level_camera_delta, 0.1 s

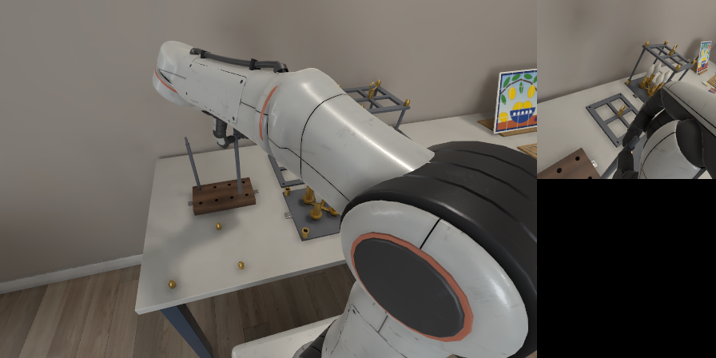R -90 387 571, -12 97 20, 72 -5 69, 0, tips 24 51 154, 26 78 156, 9 64 89, -14 60 80, -31 60 72. Base. Head -14 43. Camera 1496, 0 68 73, 100 0 0

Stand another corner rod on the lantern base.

R548497465498523499500t501510496i501491495m500500500r500502499l500500500 B500500500
